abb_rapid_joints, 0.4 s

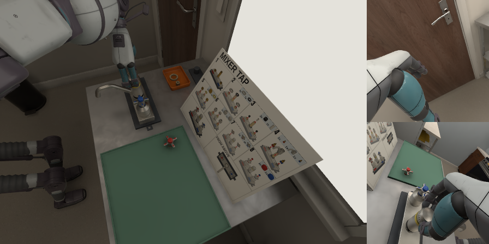R joints 159 19 -119 91 114 -111 169, 724 -98 146, 0 1 -100, -33 -94 -1, 33, tips 23 30 154, 34 84 155, 9 83 155. L joints 90 67 -19 108 69 -96 24, 706 475 203, 0 0 -100, -100 0 0, 119, tips 22 14 152, 30 -130 154, 6 -130 154. Torso joints 280. Base. Camera 691 -611 618, 23 47 -85, 91 -41 2
T_ROB_R: MoveAbsJ [158.5,19.3,-118.9,91.3,114.3,-110.6,168.6], vmax, fine, tool0;
T_ROB_R: g_MoveTo 33.2;
T_ROB_R: Set_thumb [23.1,29.7,153.5];
T_ROB_R: Set_index [34.5,83.6,154.8];
T_ROB_R: Set_middle [9.2,83.1,155.0];
T_ROB_L: MoveAbsJ [90.3,66.9,-19.0,108.2,68.9,-96.3,24.3], vmax, fine, tool0;
T_ROB_L: g_MoveTo 119.0;
T_ROB_L: Set_thumb [21.5,13.7,151.9];
T_ROB_L: Set_index [29.9,-129.7,153.6];
T_ROB_L: Set_middle [5.8,-130.2,154.5];
Set_torso [279.5];
Set_base [0.0,0.0,0.0];

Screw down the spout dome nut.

T_ROB_R: MoveAbsJ [160.2,22.9,-117.4,101.1,100.1,-104.7,148.0], vmax, fine, tool0;
T_ROB_R: g_MoveTo 38.5;
T_ROB_R: Set_thumb [23.1,26.4,153.5];
T_ROB_R: Set_index [34.0,87.4,154.9];
T_ROB_R: Set_middle [9.2,87.3,154.6];
T_ROB_L: MoveAbsJ [90.0,67.0,-19.0,108.4,68.9,-96.2,24.4], vmax, fine, tool0;
Set_torso [281.3];
Set_base [0.0,0.1,0.0];
